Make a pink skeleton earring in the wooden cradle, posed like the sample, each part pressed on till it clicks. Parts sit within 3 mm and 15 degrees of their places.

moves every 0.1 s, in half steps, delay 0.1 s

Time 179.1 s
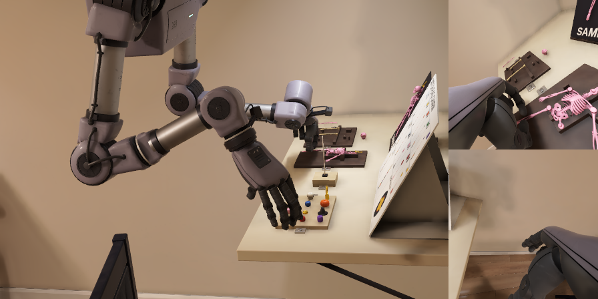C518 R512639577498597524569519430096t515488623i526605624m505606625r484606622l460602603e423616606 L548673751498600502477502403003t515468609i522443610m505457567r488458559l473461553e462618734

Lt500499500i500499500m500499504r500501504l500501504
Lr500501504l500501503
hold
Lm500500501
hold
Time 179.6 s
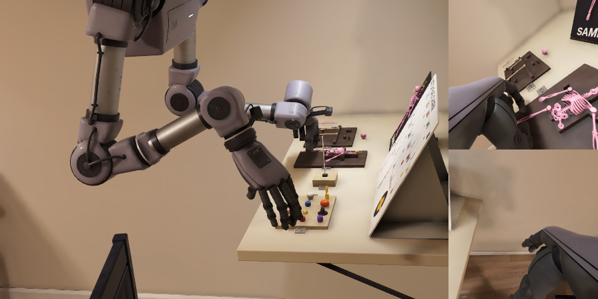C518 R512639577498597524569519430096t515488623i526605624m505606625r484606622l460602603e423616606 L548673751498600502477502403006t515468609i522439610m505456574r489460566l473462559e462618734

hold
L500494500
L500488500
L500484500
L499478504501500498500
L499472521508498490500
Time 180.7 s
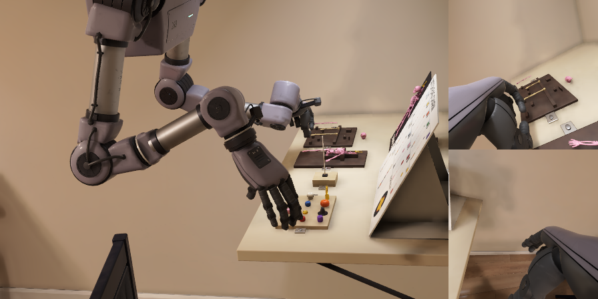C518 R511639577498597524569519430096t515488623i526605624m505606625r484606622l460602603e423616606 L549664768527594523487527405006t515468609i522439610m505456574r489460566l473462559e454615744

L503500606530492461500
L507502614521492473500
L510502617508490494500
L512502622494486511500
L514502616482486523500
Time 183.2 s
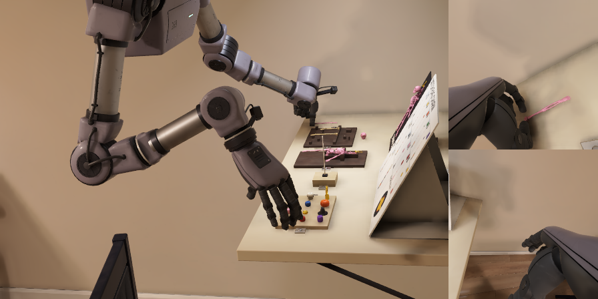C518 R512639577498597524569519430096t515488623i526605624m505606625r484606622l460602603e423616606 L557679836500600509504509400006t515468609i522439610m505456574r489460566l473462559e489599778

L500506500
hold
L498506499
Lt501500501
hold
Li500502500
L497504501t501496501i500505500
L497502501i500505500
Li500505500
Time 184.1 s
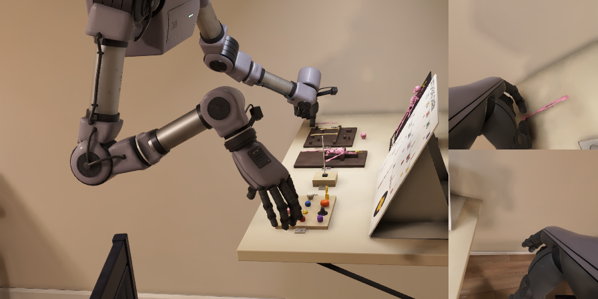C518 R512639577498597524569519430096t515488623i526605624m505606625r484606622l460602603e423616606 L558680836500600509503509400004t515467607i522441610m505456574r489460566l473462559e489599777

Lt500498501i499505500
Lt500498501i500505500
Lt500500501i500501500
L498502499t501499499i500502498m500500499r500500499
L498498499t501497498i500503497m500500497r500500497l500500497
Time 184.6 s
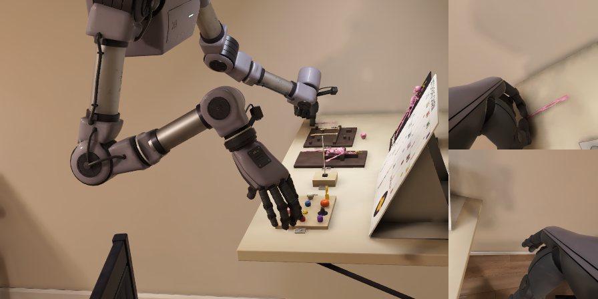C518 R512639577498597524569519430096t515488623i526605624m505606625r484606622l460602603e423616606 L558680836500600509503509400000t515464608i521447610m505456574r489460566l473462559e489599777

L498492499
L500484500t500496498i499504498m500500497r500500497
L500482500t500496499m500500497r500500497l500500498
L500480500m500500497l500500498
L502480501m500500497r500500497l500500498
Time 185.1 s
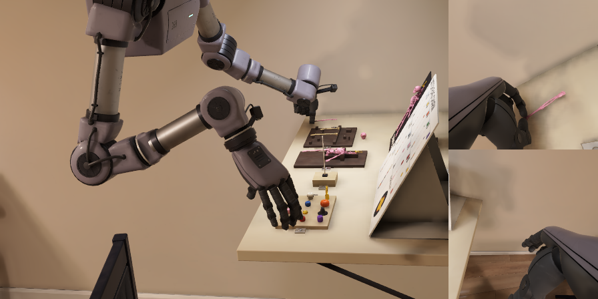C518 R512639577498597524569519430096t515488623i526605624m505606625r484606622l460602603e423616606 L557677836500600509504509400000t515464608i521447609m505456570r489459562l473462556e487598780

L501486503t501496498m500500497l500499498
hold
Lm500500497r500499498l500499498
hold
L501496498500502500500
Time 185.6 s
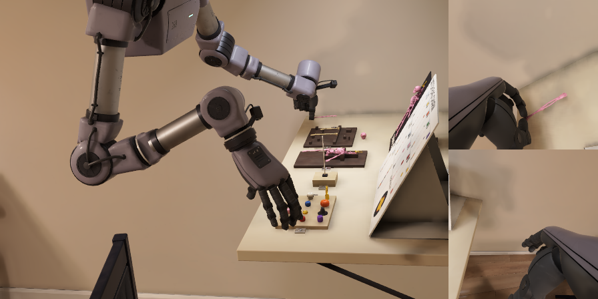C518 R512639577498597524569519430096t515488623i526605624m505606625r484606622l460602603e423616606 L557674836500600509504509400000t515464608i521448609m505456566r488459558l473461553e486596782

L503478491497512501500
L506460483497526503500
L510462470497546503500
L513476454496564505500
L514488446494570504500
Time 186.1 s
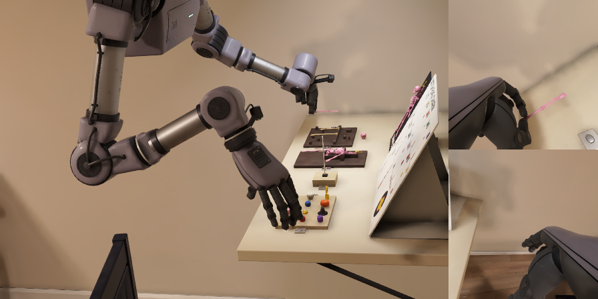C518 R512639577498597524569519430096t515488623i526605624m505606625r484606622l460602603e423616606 L559667832500600508483508402000t515464608i521448609m505456564r488459557l473461552e480589789

L516492446495572503500
L517496449493574502500
L517498449493574502500
L518498447495576503500
L515500448495574503500
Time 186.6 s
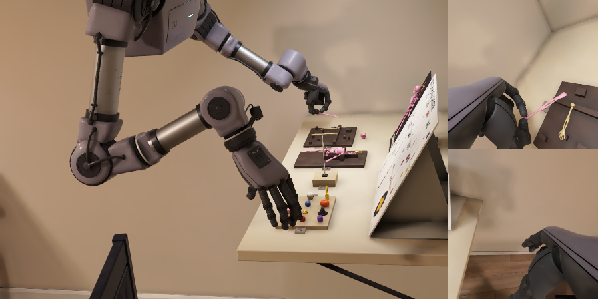C518 R512639577498597524569519430096t515488623i526605624m505606625r484606622l460602603e423616606 L563665817500600504425503434000t515464608i521448609m505456564r488459557l473461552e473576798

L514500450494568500500
L515500454494564498500
L513500466496552499500
L511498474496538499500
L506498481498526499500
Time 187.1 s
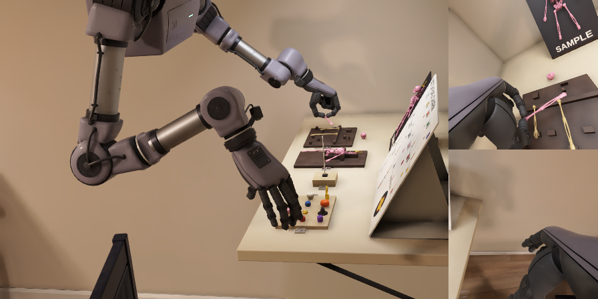C518 R512639577498597524569519430096t515488623i526605624m505606625r484606622l460602603e423616606 L567665805500600500401500489000t515464608i521448610m505456564r488459557l473461552e475572800

L504500489498516499500
L502500494498508499500t501495497i500503499m500499500r500499500l500499500
hold
hold
hold
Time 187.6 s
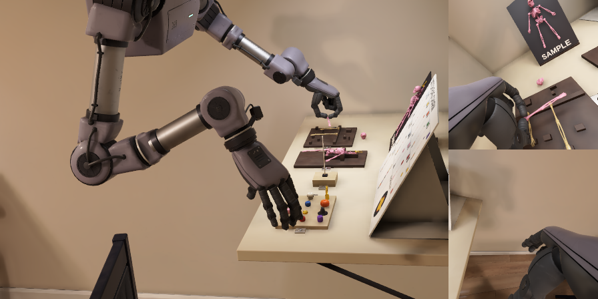C518 R512639577498597524569519430096t515488623i526605624m505606625r484606622l460602603e423616606 L568665802501600499400501504000t515463608i521447610m505455564r488458557l472460552e476571801

hold
B499503498
B498512492
B497526483
B496539474
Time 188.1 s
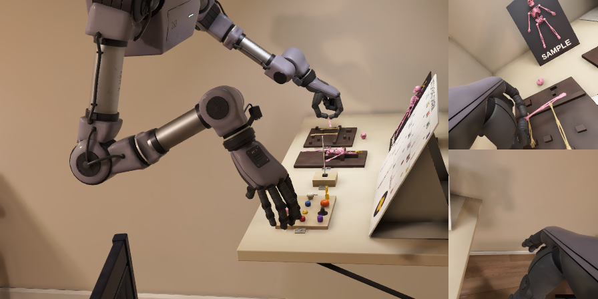C518 R511639578498597524568519429096t515488623i526605624m505606625r484606622l460602603e422616608 L569666802501600499400501504000t515463608i521447610m505455564r488458557l472460552e478571802

B495549467
B495556463
B495561459
B495561459
B495558461
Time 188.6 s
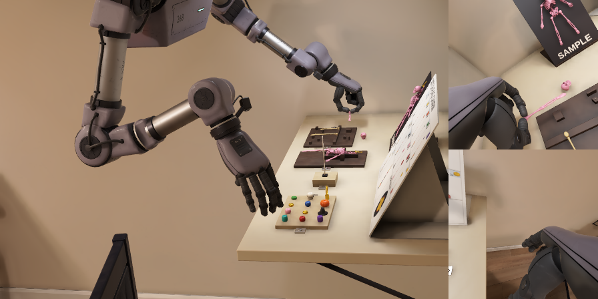C518 R504639598501597524558519421096t515488623i526605624m505606625r484606622l460602603e420616639 L590665814501600499401501517000t515463608i521447610m505455564r488458557l472460552e499571825

B495552465
B496542472
B497530480
B498518487
hold
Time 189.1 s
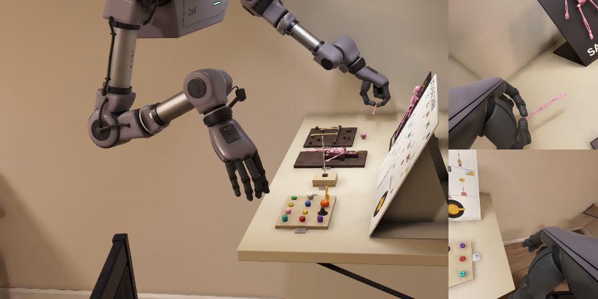C518 R500639618504597524548519415096t515488623i526605624m505606625r484606622l460602603e421616669 L612665822501600499404501529000t515463608i521447610m505455564r488458557l472460552e523571844

hold
hold
hold
hold
hold
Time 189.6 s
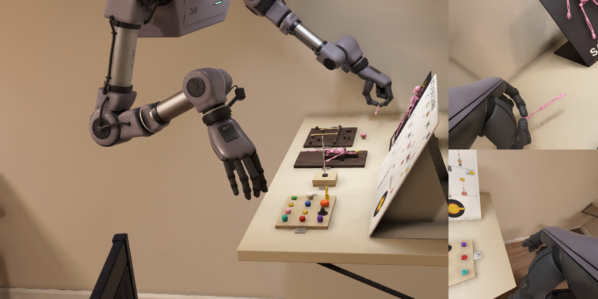C518 R499639619504597524548519414096t515488623i526605624m505606625r484606622l460602603e421616670 L613665821501600499404501529000t515463608i521447610m505455564r488458557l472460552e524571844

L502492498504506498500
L504486496508514498500
L507492490510522499500
L505502484512528499500t501497498i500504497
L503510474512532497500
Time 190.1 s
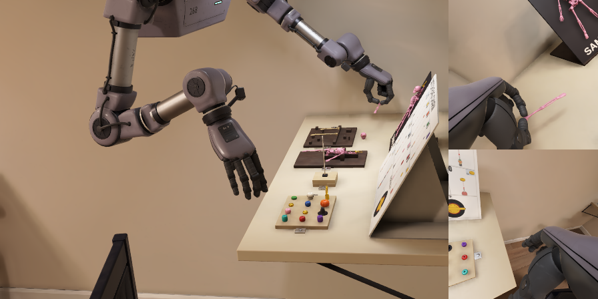C518 R499639619504597524548519414096t515488623i526605624m505606625r484606622l460602603e421616671 L614664821502600504408500539000t515463608i521447610m505455564r488458557l472460552e526569845

L504512470510534497500
L504514470510536499500
L504514472510536501500
L503512474508536504500
L501512476508536506500
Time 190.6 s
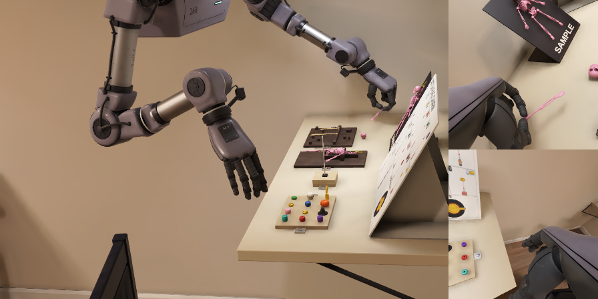C518 R499639619504597524548519414096t515488623i526605624m505606625r484606622l460602603e421616671 L615667814506599513425497566000t515464608i521448610m505455564r488458557l472460552e527576841

L501508478506536506500
L501508478504538508500
L501504478499536510500
L499498476497536510500
L497494478495536510500
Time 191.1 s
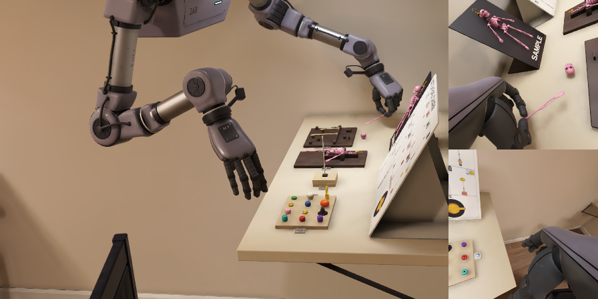C518 R499639619504597524548519414096t515488623i526605624m505606625r484606622l460602603e421616671 L615669807504599514452490587000t515464608i521448610m505455564r488458557l472460552e532582835

L495494478491536512500
L497494478489534509500
L499494476488534505500
L501500474484534503500
L501508474484530501500
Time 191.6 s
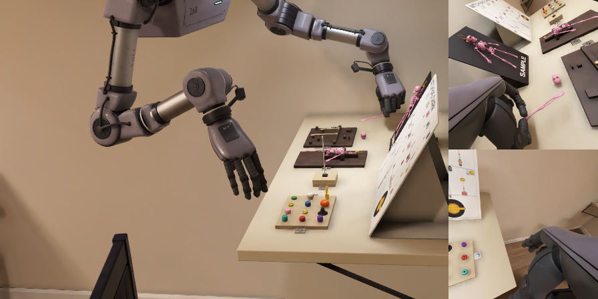C518 R499639619504597524548519414096t515488623i526605624m505606625r484606622l460602603e421616671 L614668800500600505485495599000t515464608i521448609m505455564r488458557l472460552e540586827

L499522474484526501500
L497534476486522501500
L495536478490514501500
L495532486
L496524496500502500500
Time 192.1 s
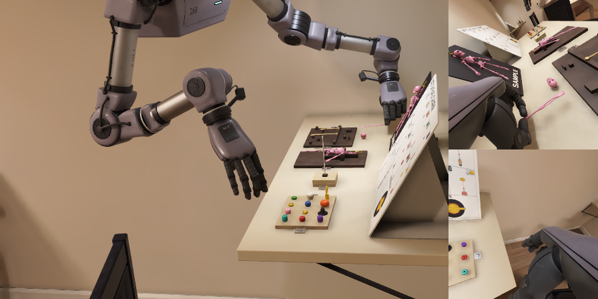C518 R499639619504597524548519414096t515488623i526605624m505606625r484606622l460602603e421616671 L614674793499600491508509599000t515464608i521448609m505455564r488458557l472460552e548593814

L500518500
L502514500
L500512500
hold
L500502500
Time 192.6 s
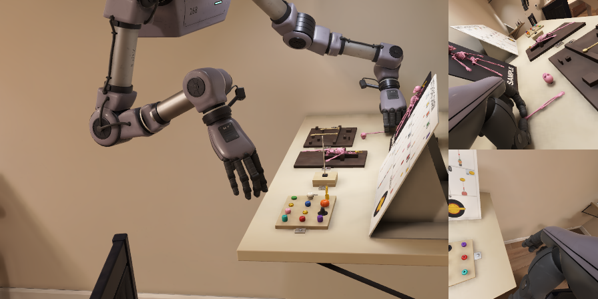C518 R499639619504597524548519414096t515488623i526605624m505606625r484606622l460602603e421616671 L613679792499600491508509599000t515464608i521448609m505455564r488458557l472460552e550594809

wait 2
Li500502499
Lt500499500i500501500
Lt500501500i500499500
hold
Lt500502500i500498500
hold
Lt500504500i500495500m500501503r500501502l500501502
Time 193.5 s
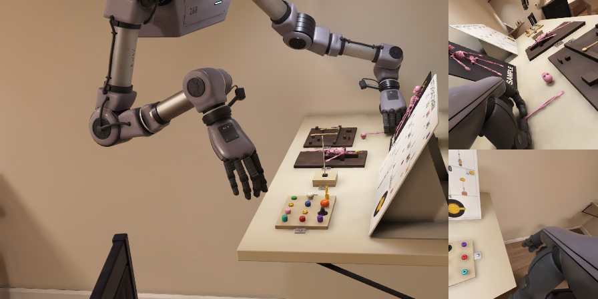C518 R499639619504597524548519414096t515488623i526605624m505606625r484606622l460602603e421616671 L613680792499600491508509599000t515466608i521446609m505455564r488458557l472460552e550594809

Lt500504500i501493500m500501506r500501505l500501504
Lt500502500m500501507r500502506l500502505
Lm500500506r500501505l500501504
Lt500499501m500500504r500501504l500501503
Ll500500502
